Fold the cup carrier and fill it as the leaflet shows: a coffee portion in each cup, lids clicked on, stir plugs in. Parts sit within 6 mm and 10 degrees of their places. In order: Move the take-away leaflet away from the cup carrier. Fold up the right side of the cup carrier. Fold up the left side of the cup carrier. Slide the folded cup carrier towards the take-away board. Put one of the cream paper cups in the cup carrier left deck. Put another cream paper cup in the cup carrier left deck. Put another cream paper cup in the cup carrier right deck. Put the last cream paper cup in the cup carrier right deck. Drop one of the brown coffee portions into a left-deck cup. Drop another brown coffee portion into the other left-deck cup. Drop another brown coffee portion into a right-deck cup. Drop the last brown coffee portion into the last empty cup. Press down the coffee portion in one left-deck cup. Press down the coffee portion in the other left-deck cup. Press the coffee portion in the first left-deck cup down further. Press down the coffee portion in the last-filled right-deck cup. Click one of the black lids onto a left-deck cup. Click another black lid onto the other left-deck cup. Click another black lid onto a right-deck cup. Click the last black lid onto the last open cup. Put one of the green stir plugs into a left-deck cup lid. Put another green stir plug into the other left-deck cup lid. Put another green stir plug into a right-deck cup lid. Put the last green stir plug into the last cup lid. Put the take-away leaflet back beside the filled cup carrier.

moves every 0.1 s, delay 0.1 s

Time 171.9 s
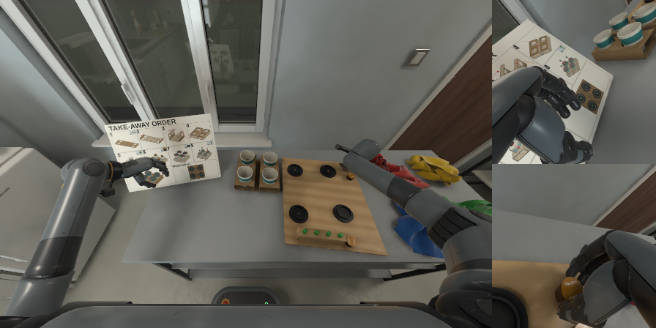C549 R630650381500600501568499573031t517523624i526570625m506570625r487540566e613579274 L419626343521597513440524423044t517483624i526423624m506423624r485423621e403605234 E500549

Rt501513497m500494498r500500497
Rt502514497i499493499m500492498r500500497
R500497500i499492499r500500497
R498485500r500500497
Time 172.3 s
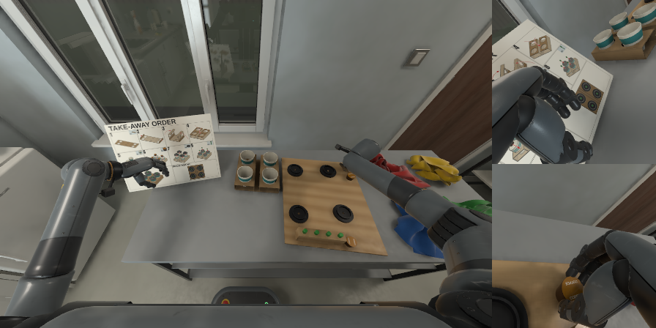C549 R630650381500600501568499573028t517525623i526569624m506570624r487540563e613579274 L419626343521597513440524423044t517483624i526423624m506423624r485423621e403605234 E500549

R495472500500499500500t501513497m500493498r500500497
R483466497500495500500t501512497i500494498m500494498
R470466495500492500500t501510498i500495499m500495499r500501498e514483491
R458476494499489500500t501509498r500501498
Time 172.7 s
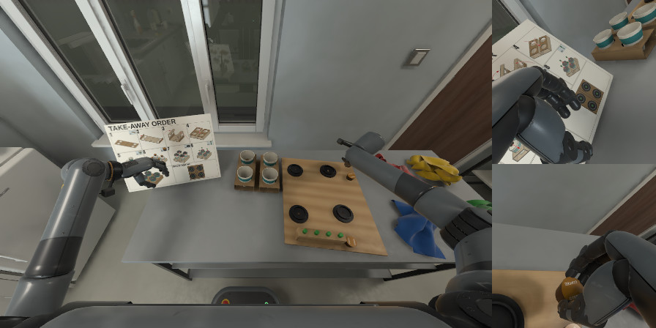C549 R626640381500600501566499576028t517524623i525569625m506569624r487540559e616575272 L419626343521597513440524423044t517483624i526423624m506423624r485423621e403605234 E500549

R451486493499487501500i500496499
R448494493499486501500r500501499
R448496493500486500500t500508499
R447496493500486500500m500496498r500501499
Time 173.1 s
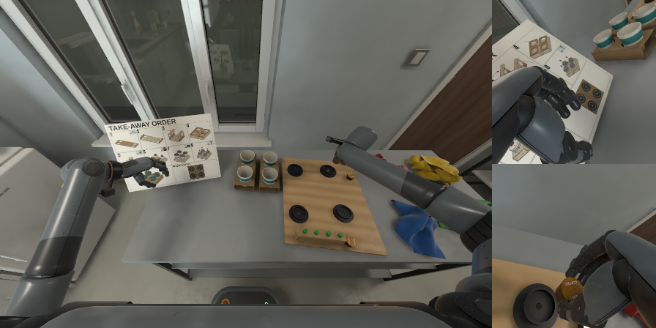C549 R606632378500600501551499586028t517524623i526569624m506569625r487542557e619572269 L419625343521597513440524423044t517483624i526423624m506423624r485423621e403605234 E500549

R447496492499486501500t501509498m500495498e498500503
R447495493499485501500e496500506
R448495493500486500500e494503508
R448496493500486500500
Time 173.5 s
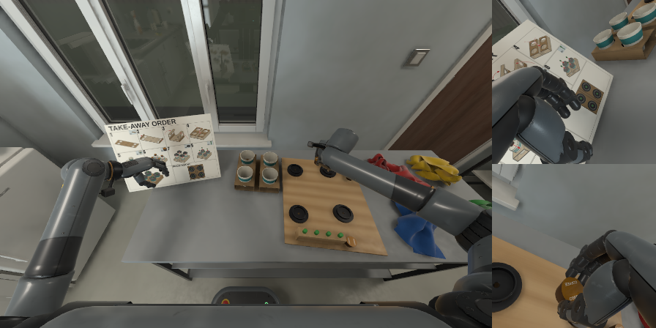C549 R580631374500600500528500596028t517524623i526569624m506569624r486543556e617574271 L419626343521597513440524423044t517483624i526423624m506423624r485423621e403605234 E500549

R448496492499486501500t501512498i500495499
R448495493500486501500m500494499
R448495493500486500500i500494499
R448496493500486500500e486505515
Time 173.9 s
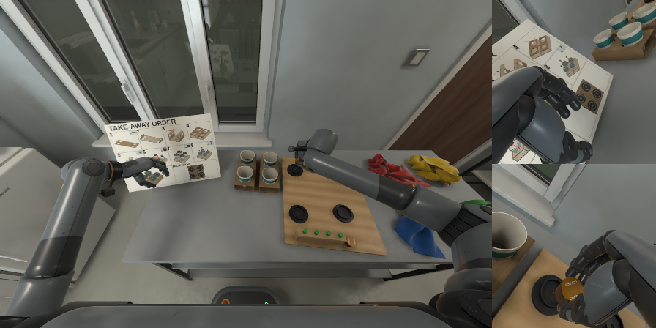C549 R557629371500600500507500600028t517524623i526569624m506569625r486543556e612577276 L419626343521597513440524423044t517483624i526423624m506423624r485423621e403605234 E500549

R448495493500486501500t501510498i500495499m500495498e485503517
R448495492500486501500t500508498i500496499e483504517
R448495492500486500500t500507499m500496499e480504518
R448495493500486500500t500506499i500497500m500497499
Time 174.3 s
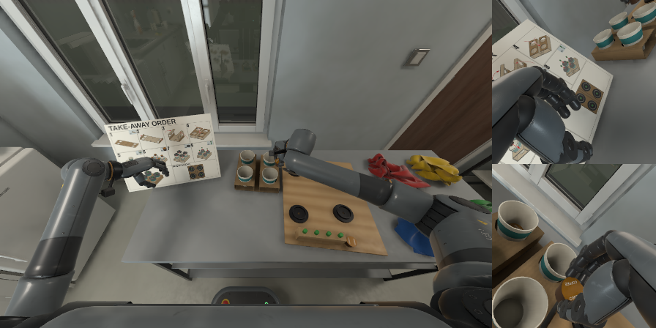C549 R533627368500600500485500599029t517524623i525569624m506569624r486543556e605579284 L419625343521597513440524423044t517483624i526423624m506423624r485423621e403605234 E500549

R448496493500486500500t501508499
R448496493500486500500
R452498493500487501500t501506499i500497499
R466507495500491501500r500500501
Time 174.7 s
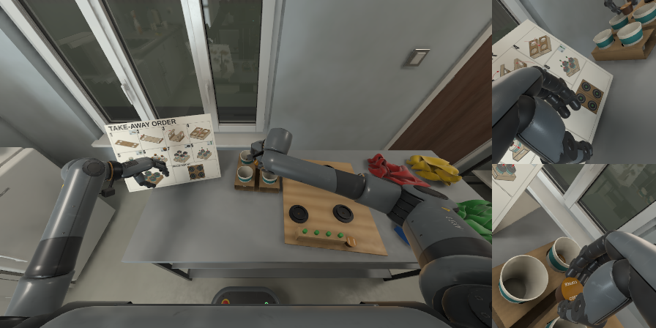C549 R513625365501600500467500594029t517524624i526569625m506570625r486543556e596580290 L419626343521597513440524423044t517483624i526423624m506423624r485423621e403605234 E500549

R481514497500495500500t500504499i500498499m500497499
R493511498r500500502
Rt500507498i500497499
R500500500500500501500t501509498i500496499m500496499
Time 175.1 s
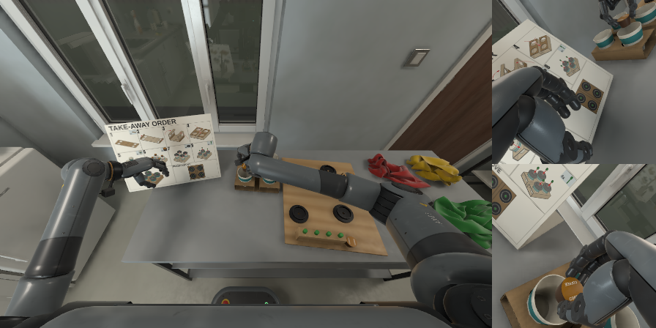C549 R503629363501600500458500591029t517523624i526569624m506570624r486543557e590583292 L419626343521597513440524423044t517483624i526423624m506423624r485423621e403605234 E500549

Rt501511498i500495499m500495498r500500499
R500500499t501513497i500494499m500493498
R499504498i500493499
R498509497t501513497e500501500
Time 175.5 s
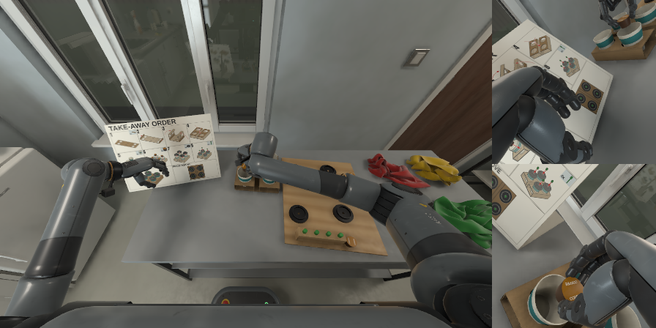C549 R503629363500600500458500591028t517524623i526569624m506569624r486543557e590583292 L419626343521597513440524423044t517483624i526423624m506423624r485423621e403605234 E500549

R498510497
R499508498t501511498i500494499
R500505499t501510498i500495499m500494498
hold
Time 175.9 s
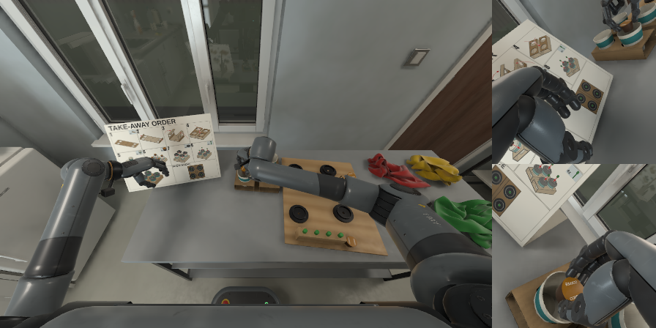C549 R502633362500600500458500591028t517524623i525568625m506569624r486543557e590584292 L419625343521597513440524423044t517483624i526423624m506423624r485423621e403605234 E500549

R500500500t501509499i500496499m500495499
R500500500t501508499
Rt501506499i500497499m500497499
Rt500502500i500499500m500499500
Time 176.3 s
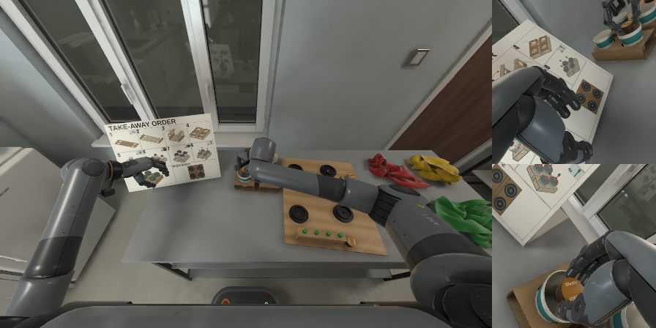C549 R502633362500600500458500591029t517523624i525568625m506569625r486543557e590584292 L419625343521597513440524423044t517483624i526423624m506423624r485423621e403605234 E500549

R500499500t500500499i500501500m500501500
Rt500499500i500501500m500501500
R501497500t500499500i500502500m500502500
R504487500t500498500i500503500m500502500
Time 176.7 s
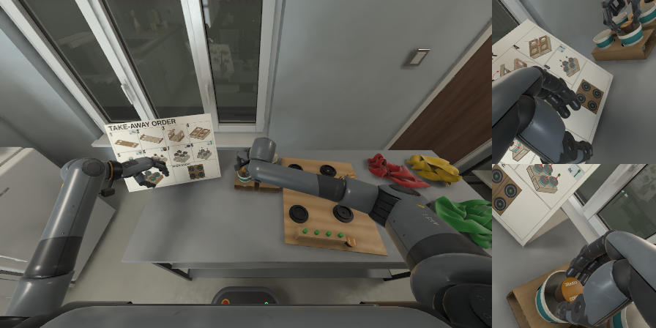C549 R502633362500600500458500591032t517522623i526570625m506571625r486543557e590584292 L419625343521597513440524423044t517483624i526423624m506423624r485423621e403605234 E500549

R509478500t500495500i501507500m500506500r500499501
R526482501500502500500t500490500i501511500m500511500r500499505
R542492502500503500500t500490500i501511500m500511500r500498506
R550501502500503500500r500499506
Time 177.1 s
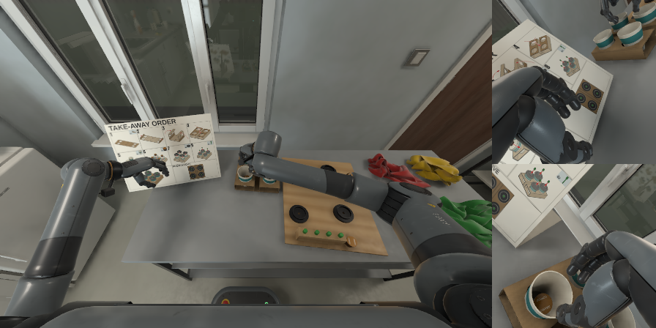C549 R511626363500600500460500592048t516515624i526579625m506580625r487541560e599580289 L419626343522597513441524423044t517483624i526423624m506423624r485423621e403605234 E500549

R551504502499504500500r500499505e530489480
R551505502499504500500e529487479
R550505502500504500500
R551506501500504499500r500500501
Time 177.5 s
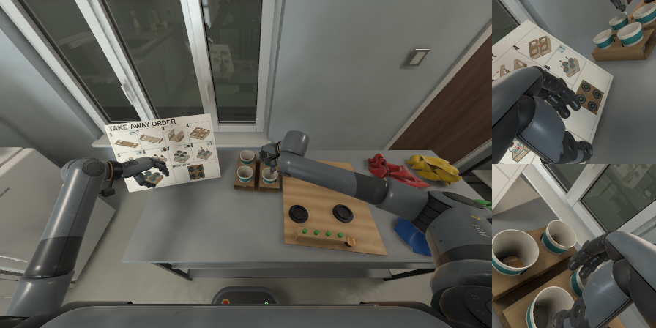C549 R533628364499600500465500594057t516510623i527584625m506584625r487540566e611576279 L419626343521597513440524423044t517483624i526423624m506423624r485423621e403605234 E500549

R551505502500503499500
R551506502500503500500
R550506502500504500500
R550505502500504500500
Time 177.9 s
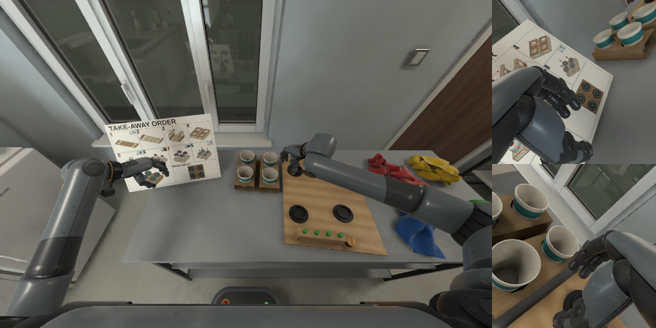C549 R552630364500600500469500595058t516510623i527584625m506584625r487540567e618572272 L419626343521597513440524423044t517483624i526423624m506423624r485423621e403605234 E500549

R551505502500504500500e513482486
R551506502500504500500
R550505502500503500500
R551505502499504500500
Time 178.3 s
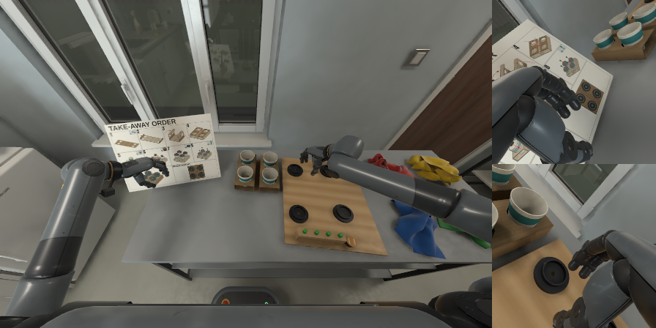C549 R575632365500600500475500597058t516510623i527584625m506584625r487540567e624565265 L419626343521597513440524423044t517483624i526423624m506423624r485423621e403605234 E500549

R551505502500504500500
R551506502500504499500
R551506502500504499500
R550506502500504500500
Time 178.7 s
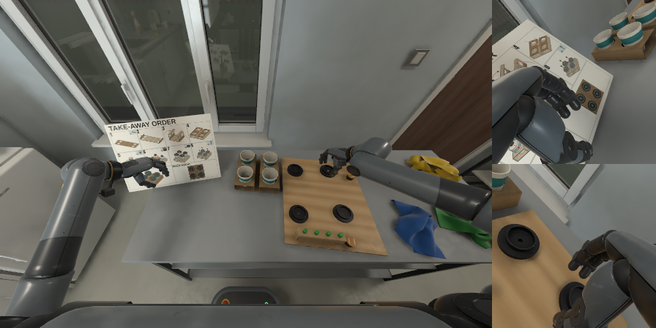C549 R597635366500600500481500598058t516510623i527584625m506584625r487540567e627560260 L419626343521597513440524423044t517483624i526423624m506423624r485423621e403605234 E500549

R550505502500503500500
R550505502500503499500
R547507502500504499500
R532514502
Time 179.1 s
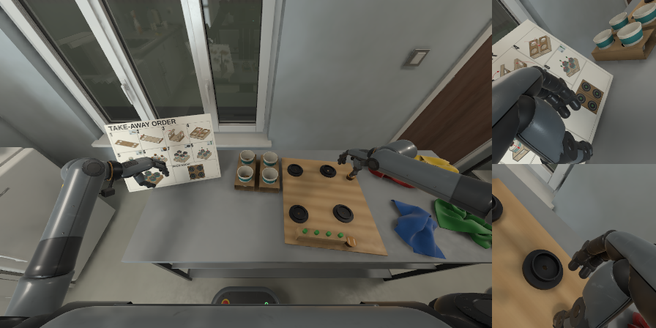C549 R622638368500600500486500599058t516510623i527584625m506584625r487540567e627559260 L419626343521597513440524423044t517483624i526423624m506423624r485423621e403605234 E500549

R517518501500501500500
R506512500
hold
hold
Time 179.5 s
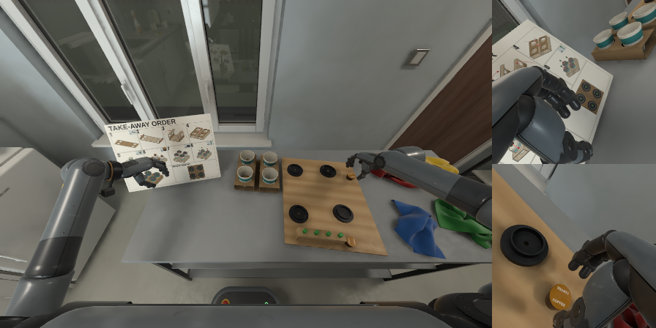C549 R629643368500600500488500599058t516510623i527584625m506584625r487540567e626562261 L419626343521597513440524423044t517483624i526423624m506423624r485423621e403605234 E500549

hold
hold
R500508500t500506500i499494500m500494500
R500515500t500512500i499489500m500489500
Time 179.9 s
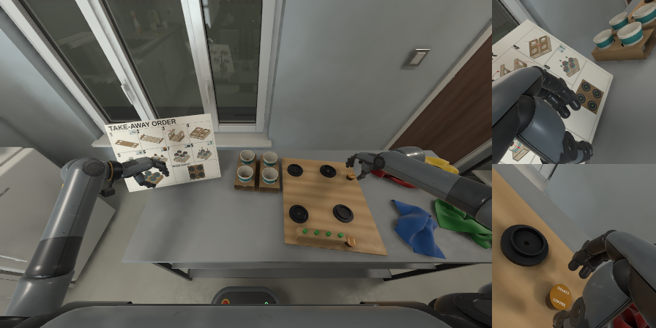C549 R629643368500600500488500599058t516510623i527584625m506584625r487540567e626562261 L419626343521597513440524423044t517483624i526423624m506423624r485423621e403605234 E500549

R500516500t500512500i499488500m500488500
R501513500t500506500i499493500m500496500
R500508500t501503499i500498499m500498499r500500499
Rt500499500i500498500m500497500r500501500
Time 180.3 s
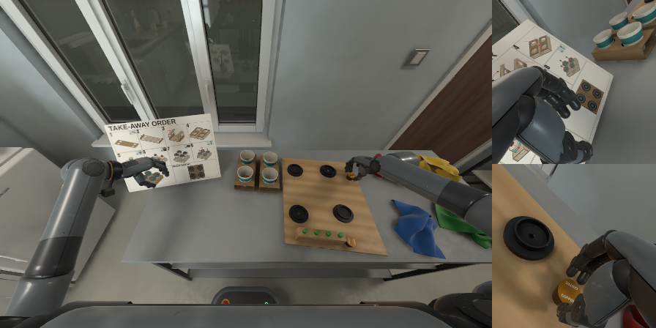C549 R629650368500600500488500599034t516521624i526572625m506573625r487540567e625565263 L419626343521597513440524423044t517483624i526423624m506423624r485423621e403605234 E500549

Rt500503500i500497500m500495500
Rr500500501
Ri500499500r500499500
Rt501509498i500496499m500497498r500500498
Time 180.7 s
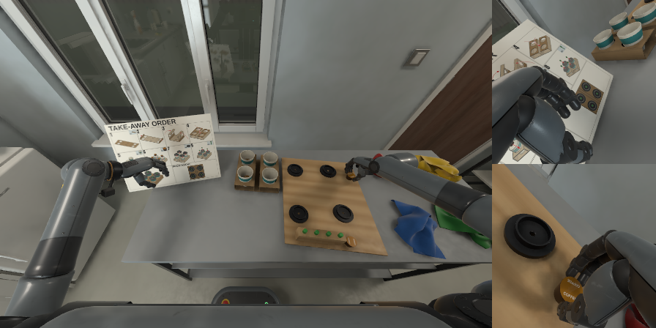C549 R629650368500600500488500599031t516522623i526570625m506569625r487541567e625566263 L419626343521597513440524423044t517483624i526423624m506423624r485423621e403605234 E500549

Rt502514497i499493499m500494498r500500497
Rr500500497
R500498500t501513497i499492498m500493498r500500497e501494502
R497486500r500500497e504488499
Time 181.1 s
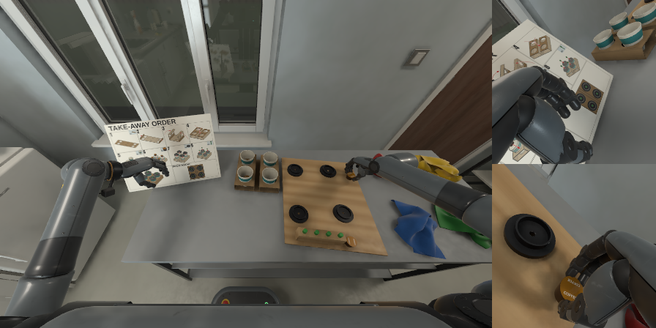C549 R629650368500600500488500599028t517524623i526570625m506569624r487540564e625566263 L419626343521597513440524423044t517483624i526423624m506423624r485423621e403605234 E500549

R491473501t501511498i499493499m500494499r500500497
R475473504500498500500i500494499m500495499r500500497
R459479508500495500500t501510498
R451485510500494500500t501508499i500496499m500496499r500501497
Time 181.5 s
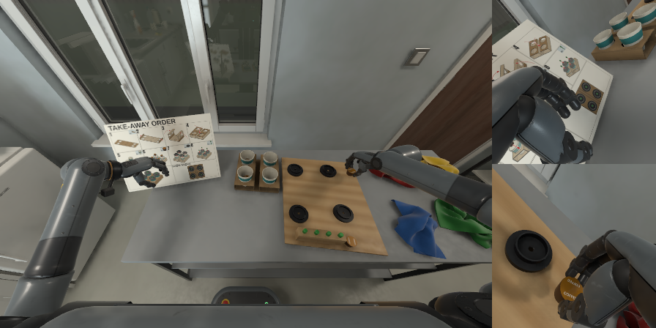C549 R624641369500600500487500599028t516524623i526569625m506568625r487540560e626560262 L419625343521597513440524423044t517483624i526423624m506423624r485423621e403605234 E500549

R448489510500494500500t501507499m500497499
R447491510500494500500t501506499i500497499m500498499
R447491509500494501500t501505499r500501500
R448491509500494501500r500501501
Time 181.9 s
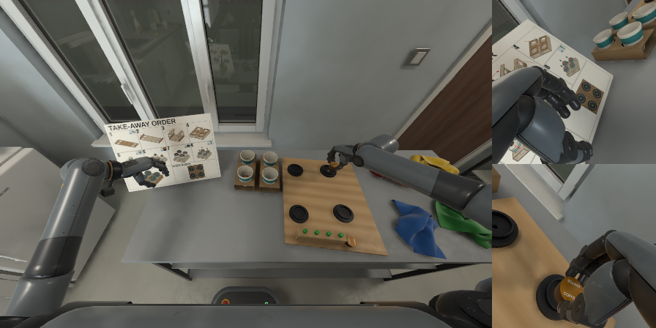C549 R601636373501600500478500598029t516523623i526569625m506568625r487541557e625561265 L419625343521597513440524423044t517483624i526423624m506423624r485423621e403605234 E500549

R448491510500495500500
R448491510500495500500t501508498i500496499m500497499e487507520
R448491510500494500500t501509498r500500499e485507521
R448490510500494500500t501510498i500495499m500496499e483507522
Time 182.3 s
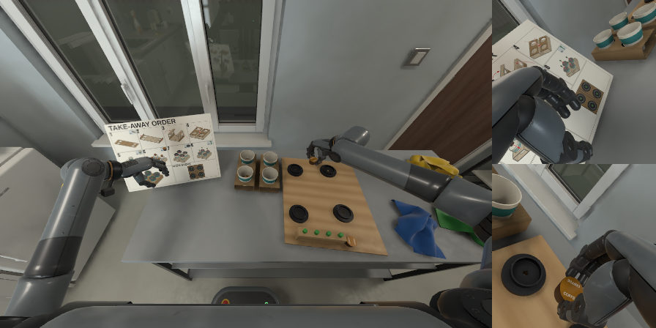C549 R578632377500600500470500595029t517523623i526569624m506568624r487542558e620565273 L419625343521597513440524423044t517483624i526423624m506423624r485423621e403605234 E500549

R448491509500494501500t501511498i500494499m500495499e482507522
R448490509501494501500
R448491509500494500500m500495498r500501499
R448491510500494500500
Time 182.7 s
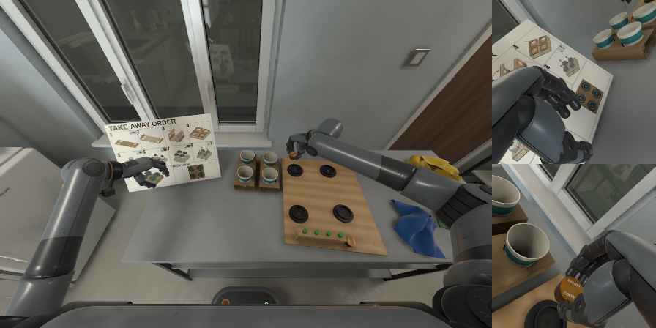C549 R552627382500600500460500592028t517524623i526569625m506568625r487542557e609570285 L419626343521597513440524423044t517483624i526423624m506423624r485423621e403605234 E500549

R451493510501495500500t500509499m500496499
R464503506501496500500i500495499
R480512503
R493511501t501507498i500496499m500497499
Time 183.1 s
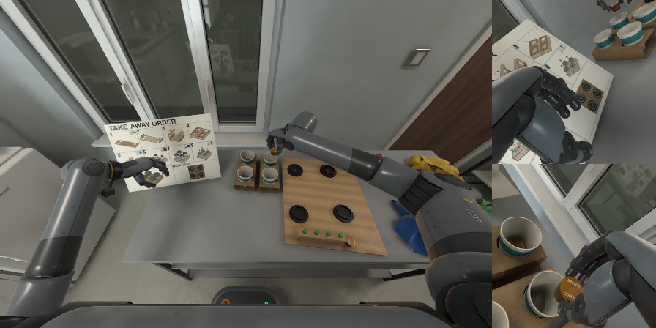C549 R535626385500600500454500589028t516524624i526569625m506568625r486543556e601572291 L419626343521597513440524423044t517483624i526423624m506423624r485423621e403605234 E500549

R499504500t501506499i500497500m500498499
Rt501504499r500499501
Rt501505499r500499502
R500501500i500497499
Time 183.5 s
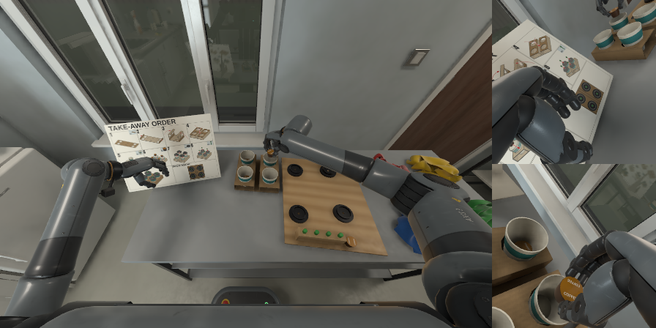C549 R533629386500600500454499589029t516523623i526570625m506569625r486543557e599573292 L419626343521597513440524423044t517483624i526423624m506423624r485423621e403605234 E500549

R500508499r500499502
R501515499
R501511499t501507499i500496499m500497499
Rt501509498i500495499m500496499r500501499
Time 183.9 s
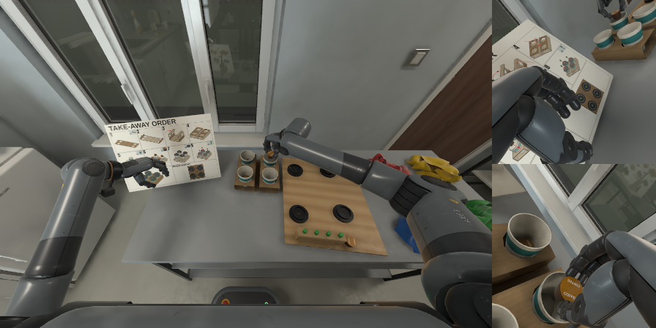C549 R533633385500600500454500589029t516523623i526569625m506569624r487542559e598575292 L419626343521597513440524423044t517483624i526423624m506423624r485423621e403605234 E500549

Rr500501498
hold
Rt501507499i500496499m500497499
Rt500502500i500499500m500499500r500500501
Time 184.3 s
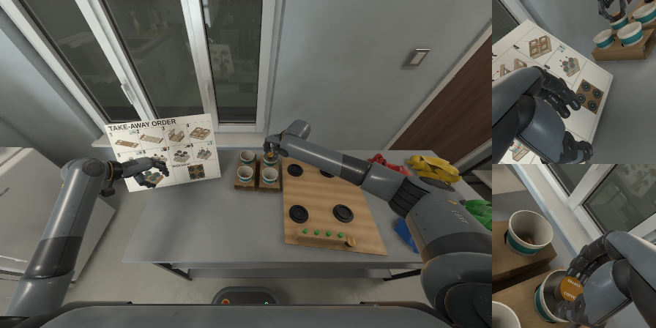C549 R533633385500600501454499589028t517524623i526569625m506568624r487542558e598575292 L419626343521597513440524423044t517483624i526423624m506423624r485423621e403605234 E500549

Rt500499500i500501500m500501500
R500499500t500499500
R501498498t500498500i500502500m500502500
R507495491499501500500t500498500i500503500m500503500
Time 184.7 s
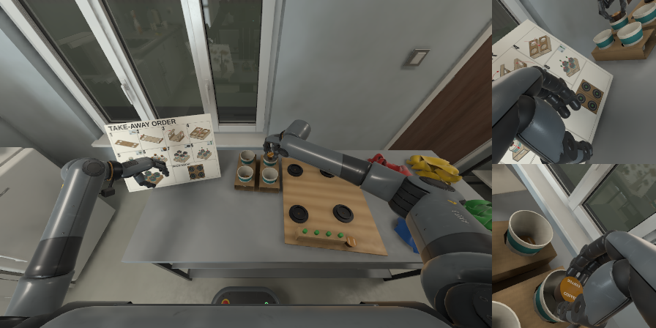C549 R533633385500600501454499589031t516522623i526571625m506570625r487542558e598575292 L419626343521597513440524423044t517483624i526423624m506423624r485423621e403605234 E500549

R514493481499503500500t500495500i501506500m500507500r500499501e521493486
R523495468500505500500t500489500i501510500m500512500r500499504
R529498459500506500500i501510500m500511500r500498506
R532500456500506500500r500499505
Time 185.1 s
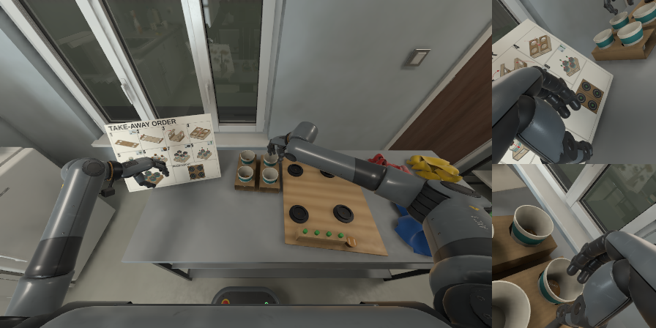C549 R539631377500600500458500591044t516516624i526577625m506577625r487542560e607573285 L419626343522597513440524423044t517483624i526423624m506423624r485423621e403605234 E500549

R532501456499506500500r500499504
R531501456499506500500
R531501456499506500500
R531501456499507500500t501499500
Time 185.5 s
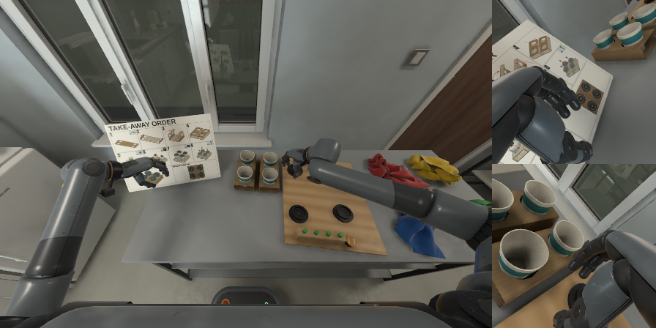C549 R555631355500600500468500595057t516510623i527584625m506584625r487540566e624567263 L419626343522597513440524423044t517483624i526423624m506423624r485423621e403605234 E500549

R532501456499507500500
R532501456499507500500e517461460
R532501456499507500500e512454465
R531501456500506500500
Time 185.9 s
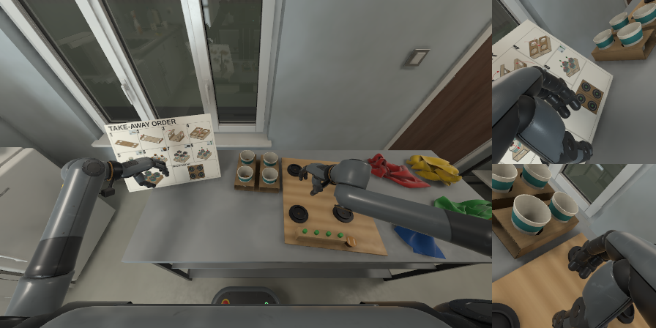C549 R567632338500600500477500597057t517510623i527584625m506584625r487540566e630557250 L419626343521597513440524423044t517483624i526423624m506423624r485423621e403605234 E500549

R531501456500506500500
R530501458499506500500
R529502458499506500500e484436496
R530501457499506500500e481446496
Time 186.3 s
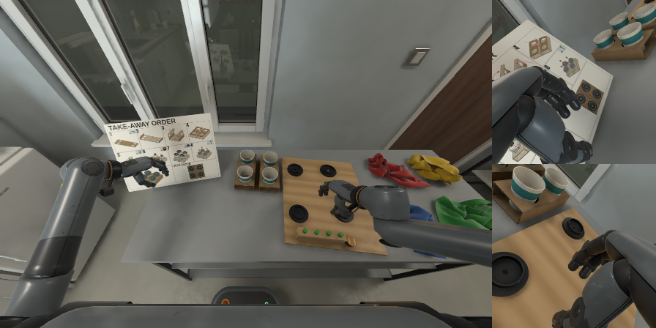C549 R582632317500600501487499599058t517509623i527584625m506584625r487540566e628523239 L419625343521597514440524423044t517483624i526423624m506423624r485423621e403605234 E500549

R532502457499506501500
R531510458499506501500
R529519462499506500500
R519525476499504500500
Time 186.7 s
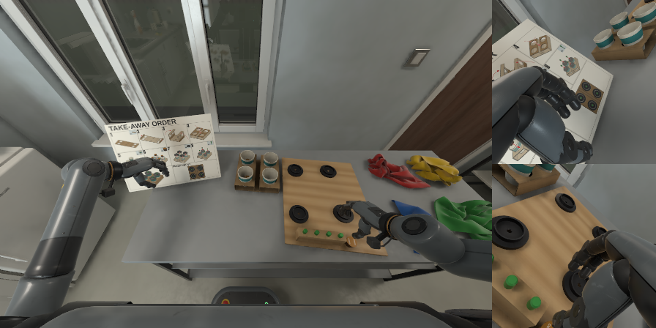C549 R594634301500600500495500600058t517509623i527584625m506584625r487540566e623513235 L419626343522597513440524423044t517483624i526423624m506423624r485423621e403605234 E500549

R508527491
R503518499
R501506500
hold
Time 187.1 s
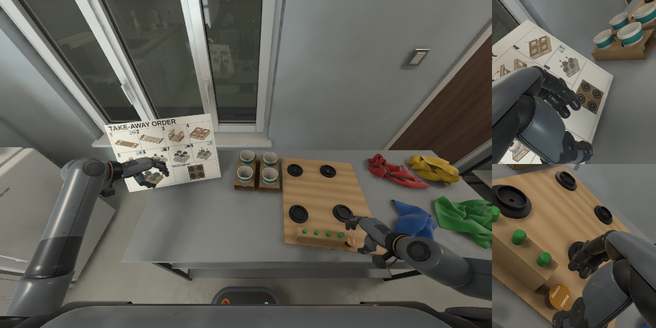C549 R599644294500600500498500600058t517509623i527584625m506584625r487540566e626520235 L418626343521597513440524423044t517483624i526423624m506423624r485423621e403605234 E500549

hold
R499507499t500503500i500498500m500498500
R499514500500501500500t500509500i499492500m500492500
R500515500t500513500i499488500m500488500
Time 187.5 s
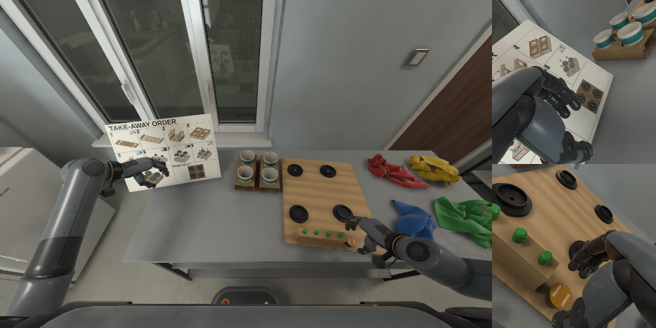C549 R599645294500600500498500600057t517510623i527583625m506584625r487540566e627521235 L419626343521597514440524423044t517483624i526423624m506423624r485423621e403605234 E500549

R500513500t500511500i499488500m500488500
R499508500t500501500i500499500m500499500
Rt500505499i500497499m500497499r500500499
Rt500502500i500497500m500497500r500500501
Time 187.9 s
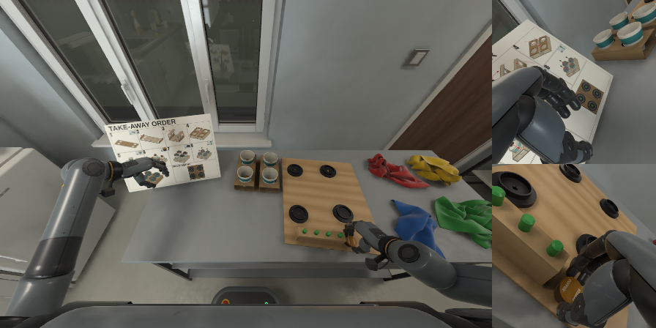C549 R598651294500600499499501600033t517521624i526571625m506572625r487540566e629527236 L419626343521597513440524423044t517483624i526423624m506423624r485423621e403605234 E500549

Rt500503500
Ri500501500m500500499r500500501
Rt501508498i500498499m500498498r500501498
Rt501514497i500495499m500495498r500500497
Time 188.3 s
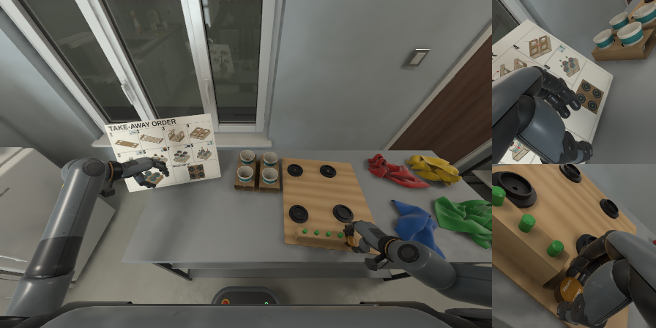C549 R598651294500600500499500600031t517522624i526570625m506570625r487540567e629527236 L419626343521597513440524423044t517483624i526423624m506423624r485423621e403605234 E500549

Ri500494499r500500497
R500497500t501513497i499492498m500493498r500500497
R500485500t501513497i499491498m500492498r500500497
R499472501r500500497
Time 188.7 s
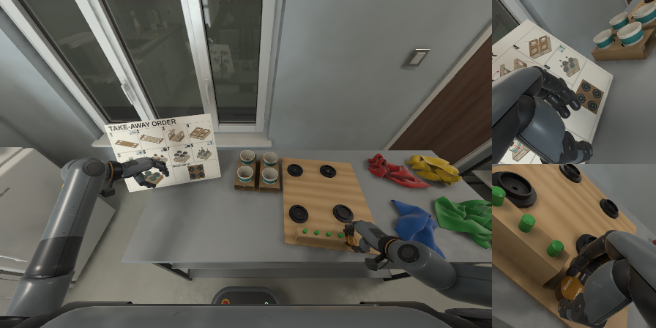C549 R598650294500600500499500600028t517525623i526570624m506570624r487540563e629526236 L419626343521597513440524423044t517483624i526423624m506423624r485423621e403605234 E500549

R496460504501499500500r500500497
R491454508502498501500i499493499r500500497
R482459516504496501500
R474469525506494501500t501512498m500494499r500501498
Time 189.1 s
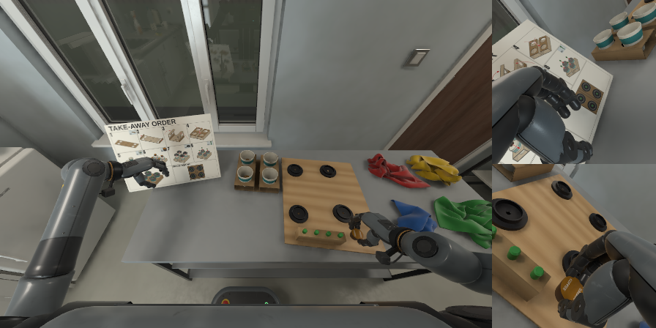C549 R596634296500600501498499600028t517525623i526570624m506569624r487540559e622511233 L419626343521597513440524423044t517483624i526423624m506423624r485423621e403605234 E500549

R469481531506493502500t501511498i500494499m500495499
R466490535507492502500r500501499
R464495536507491501500t500509498i500495499m500496499r500501499
R463496536507491501500t500507498i500496499m500497499r500501499
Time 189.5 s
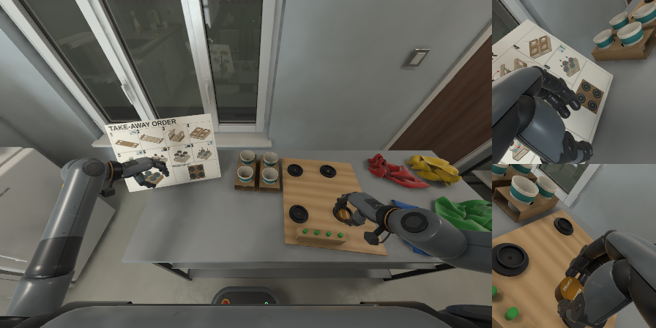C549 R581624311497599512486488598028t517525623i526570625m506569624r487542557e624515236 L419626343521597513440524423044t517483624i526423624m506423624r485423621e403605234 E500549

R463496537506492501500t500506499r500501499
R464497538504493500500i500497499
R464499538502492499500t501508499
R463500537500491499500t501509498i500496499
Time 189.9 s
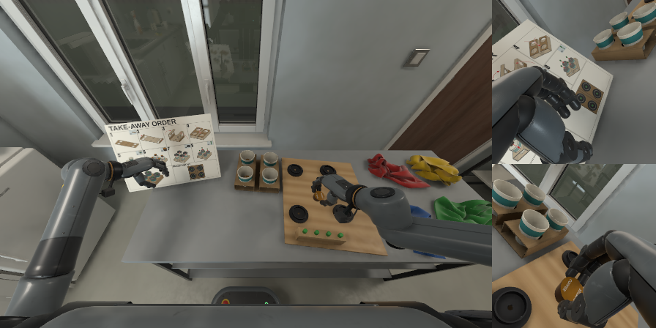C549 R567622325494598517476482595029t516524623i526569624m506569624r486543556e631533240 L419626343521597513440524423044t517483624i526423624m506423624r485423621e403605234 E500549

R462501538498492498500t501510498i500495499m500496499
R462502538496492497500
R461502538495491497500m500495499
R461502537494491497500
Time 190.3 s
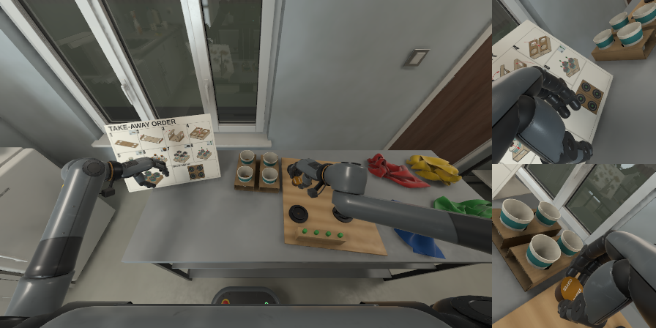C549 R550623342495599513463486592028t517524623i526570624m506569624r486543556e629556256 L419626343521597514440524423044t517483624i526423624m506423624r485423621e403605234 E500549

R462503537493492497500
R465504535494492497500
R475511524496494498500
R487516512e485506517
